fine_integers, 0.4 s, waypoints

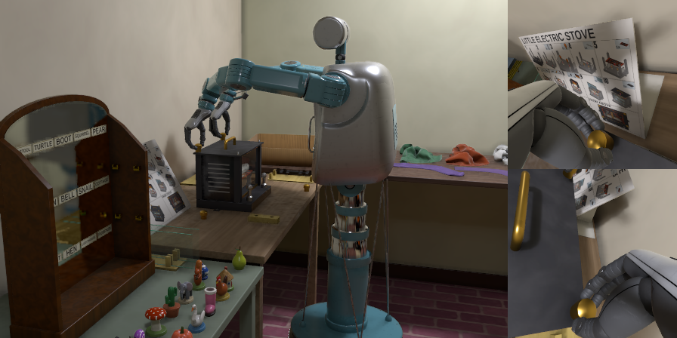R 575 -139 250, -14 -16 -98, 64 74 -21, 22, tips 15 28 124, 24 65 125, 7 65 125. L 575 142 250, -10 -17 -98, -51 -84 20, 21, tips 15 -28 125, 24 -64 125, 7 -65 125. Base. Camera -249 2172 644, 28 -94 -22, -96 -28 0
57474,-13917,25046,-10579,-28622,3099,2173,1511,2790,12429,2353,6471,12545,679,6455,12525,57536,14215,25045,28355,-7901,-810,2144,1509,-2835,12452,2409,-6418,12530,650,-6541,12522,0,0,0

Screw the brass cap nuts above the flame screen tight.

57539,-14042,24959,-21154,-21044,2214,681,1612,3870,12178,2266,5963,12400,642,5675,12231,57695,14165,25041,22693,-19203,-2001,644,1510,-4131,12051,2355,-6035,12435,646,-6011,12333,8,-1,-1
